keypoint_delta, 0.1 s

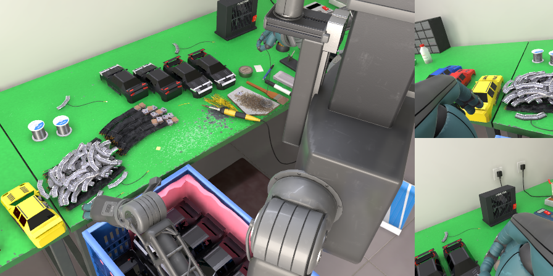R 188 800 1287, -66 74 12, 14 -4 99, 0, tips 17 39 106, 19 52 108, 7 44 67, -10 42 60. L -228 902 646, -4 92 40, 97 13 -20, 96, tips 15 12 123, 21 -106 124, 4 -106 125, -13 -107 122. Base. Camera 1078, 1 70 72, 100 -2 0

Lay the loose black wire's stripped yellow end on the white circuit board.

R552508501506502519511502518t500503498i500497498m500500500r500500500 L500500500
